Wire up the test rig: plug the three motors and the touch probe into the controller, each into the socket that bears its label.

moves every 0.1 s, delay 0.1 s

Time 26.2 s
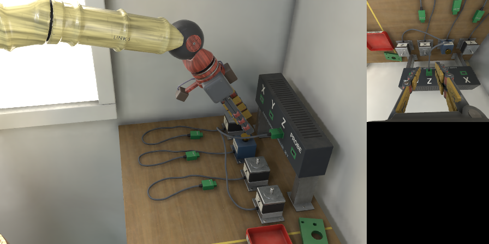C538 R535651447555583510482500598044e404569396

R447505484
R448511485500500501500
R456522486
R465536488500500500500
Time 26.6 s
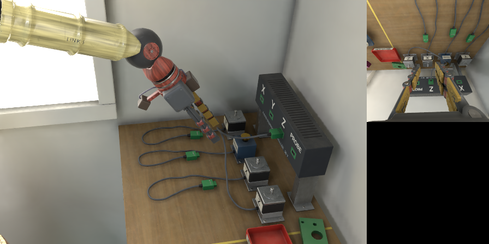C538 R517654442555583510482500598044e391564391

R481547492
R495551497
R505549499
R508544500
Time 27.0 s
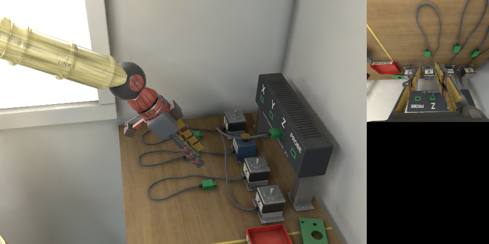C538 R512676440555583510483500598044e392567391

R507531500
R504518500
R501506499
R499500499
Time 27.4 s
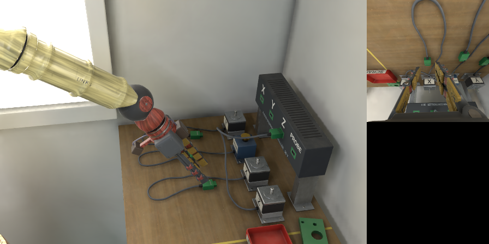C538 R514686440555583510482500598044e398570394

hold
hold
R501504499500500500487
R502510499
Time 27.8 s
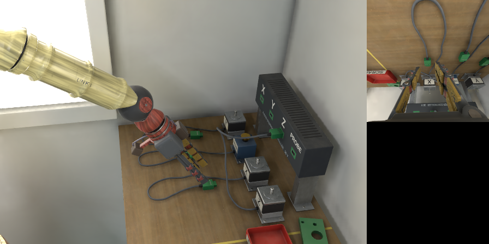C538 R514687440555583510482500598044e398571394

R503516500
R504516500
R503515500
R502510499
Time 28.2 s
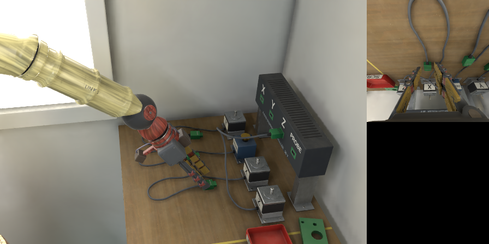C538 R516693440555583510482500598035e401573396

R500505499
hold
hold
R499498499500500500485
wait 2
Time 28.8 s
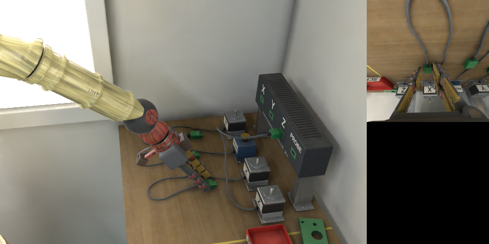C538 R517695440555583510482500598031e403575396

hold
hold
hold
hold
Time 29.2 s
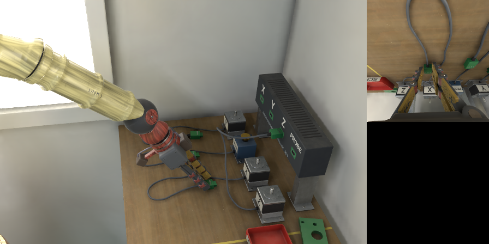C538 R517695440555583510482500598023e403575396

hold
R499498499500500500490
hold
hold
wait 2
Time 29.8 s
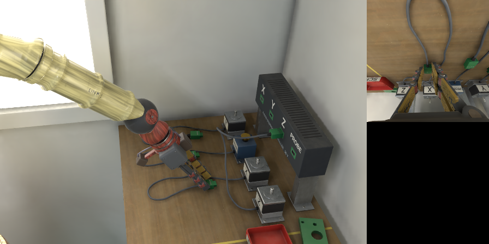C538 R517695440555583510482500598023e403575396

hold
hold
R498492499
R495483499
R487470498
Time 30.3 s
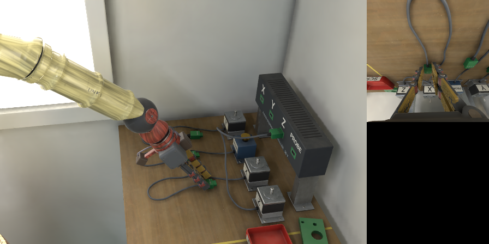C538 R516693440555583510482500598023e401573396

R480460497
R481450501
R487445507
R493443512
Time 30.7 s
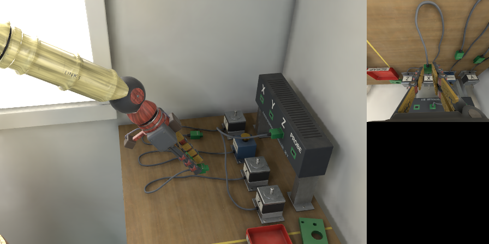C538 R510677440556582510482500598023e392568392

R497444516
R502447522
R508452530
R517466538
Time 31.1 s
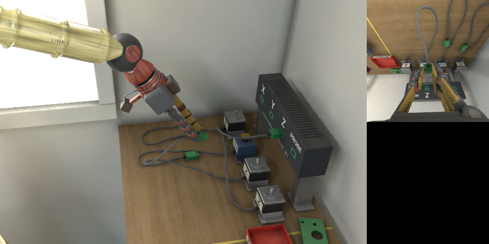C538 R509656448555583510482500598023e386564390

R524481545
R529495547
R530501547501501499500
R530504546
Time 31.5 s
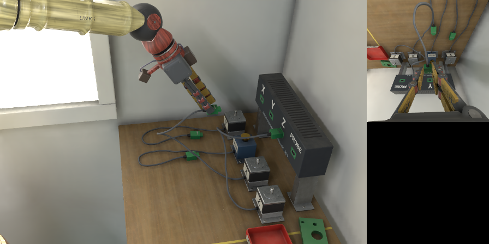C538 R521650469554584509483501599023e400569403

R530504545501500499500
R531507541
R533509534
R534513523
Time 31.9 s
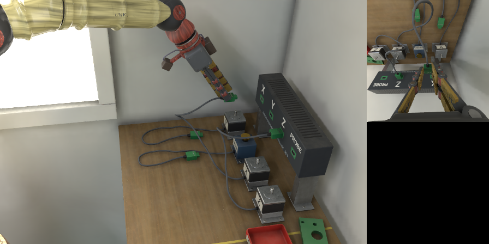C538 R534653486554584509483500599023e414579416

R533514515
R526512507
R518507502
R508502499
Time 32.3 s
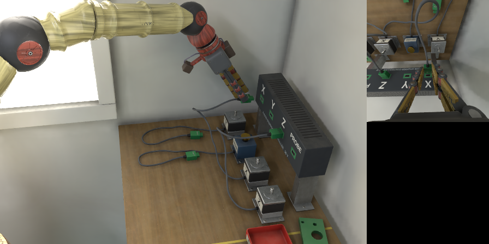C538 R546659491554583509483500599023e424588422

hold
hold
R499499499
hold
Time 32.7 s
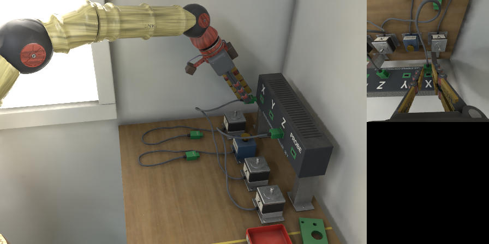C538 R547659491555583510483500599023e424589422

R500499499
R503498499
R506498500
R508499501500499500500
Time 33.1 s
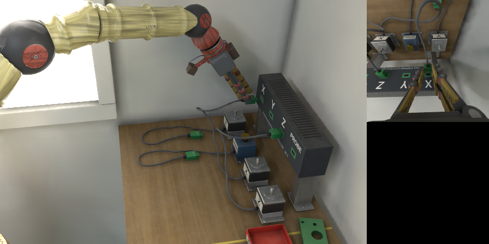C538 R548660491555583509483500599023e426590422

R507499501
R507498500
R507497500
R508498500
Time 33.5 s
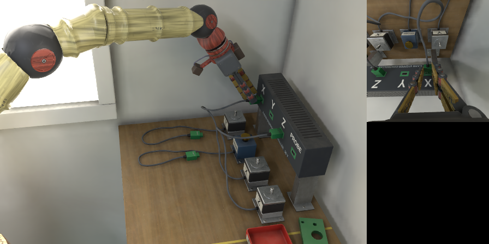C538 R551660492554584510482500598023e428592424

R511498501
R513499502
R513500502
R511500501
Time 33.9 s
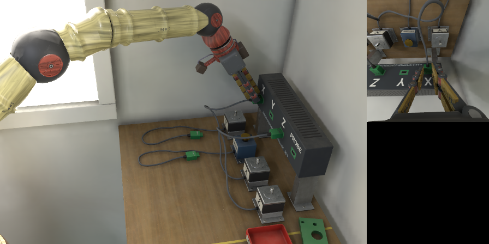C538 R553660492552585509482501598023e432596425

hold
hold
R507500501
R503499500
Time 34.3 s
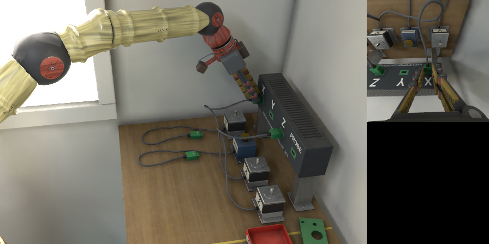C538 R553660492552585509482501598023e432597425

R500499499
R497498499501500497500
R497498498
hold
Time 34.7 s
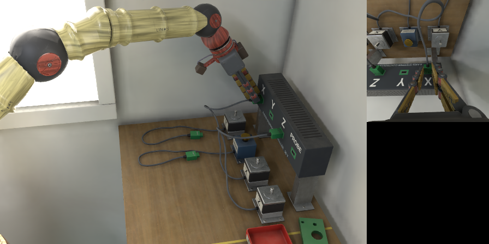C538 R553660492554583509482500598023e430595424

hold
hold
R497497499500500500510
R497497499500500500509
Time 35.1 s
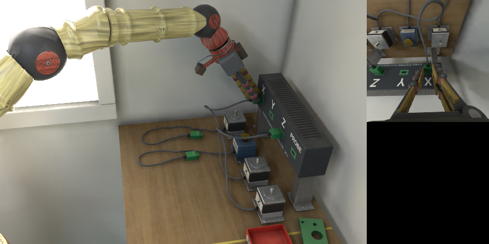C538 R553660492555583510482500598023e429593424

hold
hold
hold
hold
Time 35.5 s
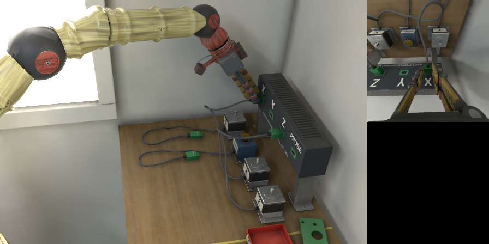C538 R553660492555583510482500598028e429593424

hold
R500499498
hold
hold
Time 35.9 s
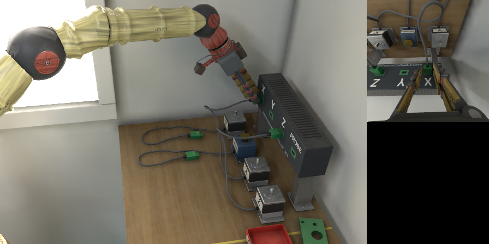C538 R553660492555583510482500598032e429593424

hold
hold
hold
R498497499
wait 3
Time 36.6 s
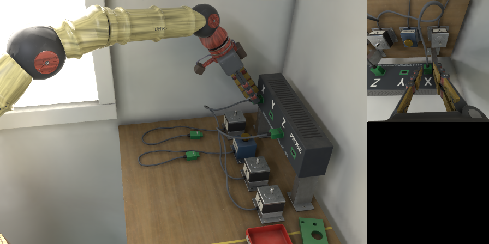C538 R552660492555583510482500598032e429593424

R494493498500500500512
R488488496
R476479493
R465476488
R455480483
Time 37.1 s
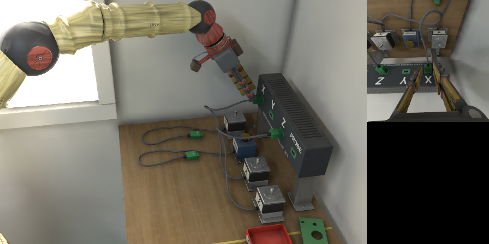C538 R546655491555583510482500598035e421585420

R450488478500499500500
R449497474
R450500473500499500500
R450505473
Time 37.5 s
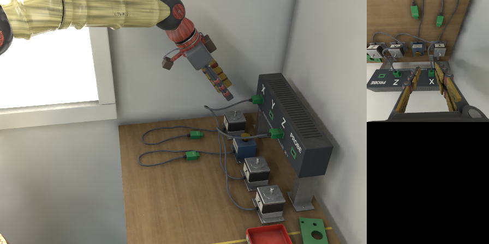C538 R526651482556582511481500598044e404572409

R450510474500499501500
R455520476500499501500
R463531479
R475544485499499501500
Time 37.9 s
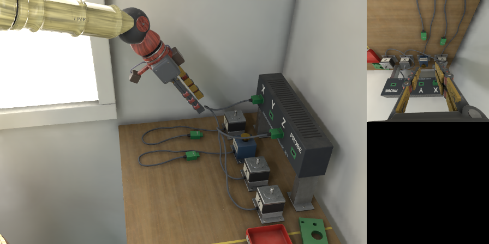C538 R509655473556582512480500598044e393567401

R485550491
R494551495
R500545498500500500500
R502533499
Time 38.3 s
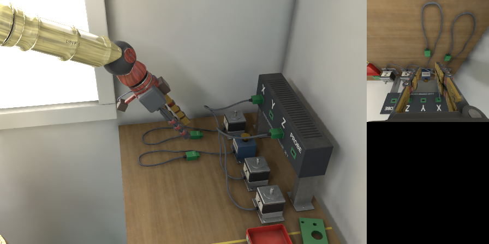C538 R503678469555583511479500598044e394571403

R501520499
R499507499
hold
R499498499
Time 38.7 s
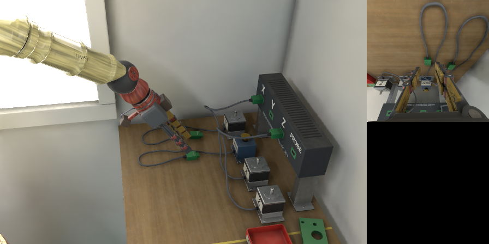C538 R503686469555582511479500598044e396573404

hold
hold
hold
R500504499500500500487
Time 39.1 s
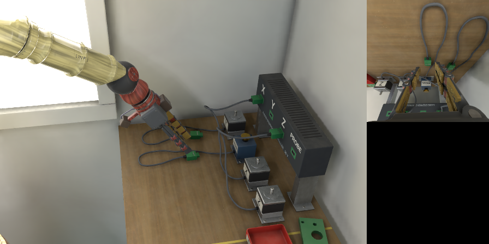C538 R504686469555582512479500598044e396573404

R501510500
R503516500
R503517500
R502515499
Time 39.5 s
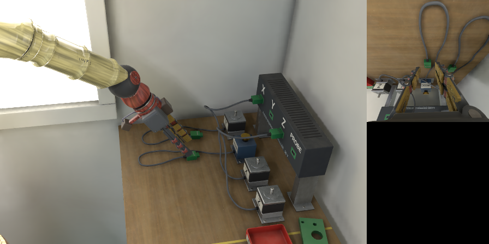C538 R505691470555583511479501598040e399576406

R502510500
hold
R499501499
hold
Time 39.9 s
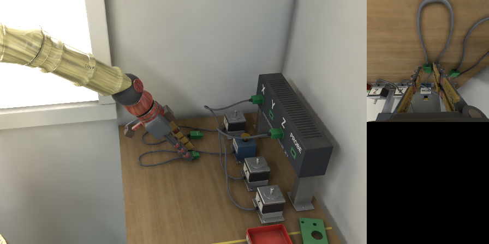C538 R506695470555583511479501598031e401577407

R499499498500500500485
hold
hold
hold
R499498499
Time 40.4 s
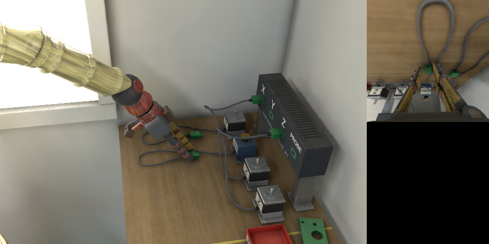C538 R506695470555583512479500598025e401577407

hold
hold
hold
R499498499500500500490
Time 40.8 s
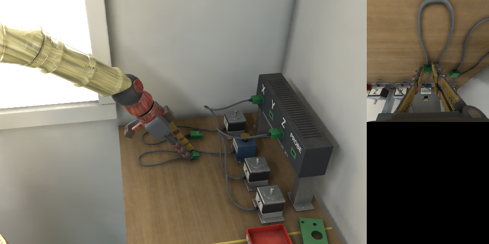C538 R506695470555583511479501598023e401577407

hold
hold
hold
hold
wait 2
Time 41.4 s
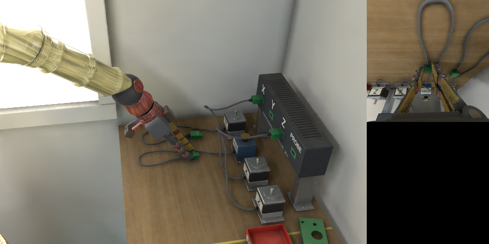C538 R506695470555583511479501598023e401577407

R499492499
R499483498
R499469495
R500457492
R501448490501501500500
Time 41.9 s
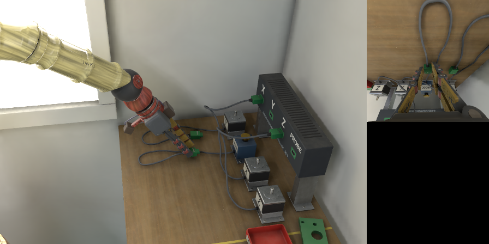C538 R506687469555582512479500598023e397573404

R501445489
R502444487500501500500
R505445485
R512450480500502500500
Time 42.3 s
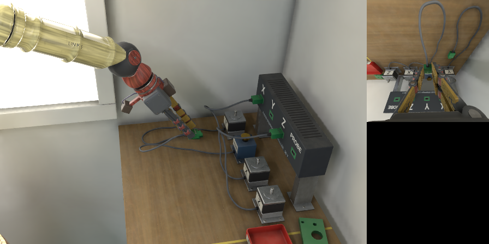C538 R506666464555582512480500598023e390566397

R520456474
R529469468
R536480465500501500500
R541493464
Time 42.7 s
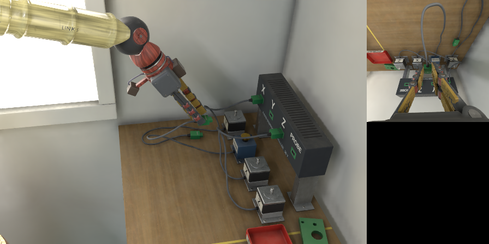C538 R516650453555583511481499598023e392565393

R542500464499501500500
R542504464
R542505466500501499500
R541507472
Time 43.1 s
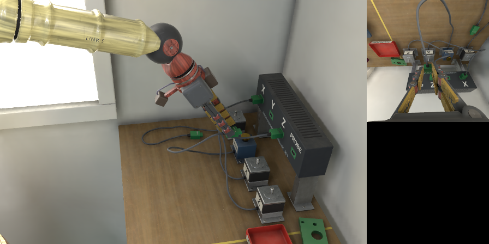C538 R533651439554583510482500598023e403568392

R539509479500501499500
R537512489
R534514496
R526513500
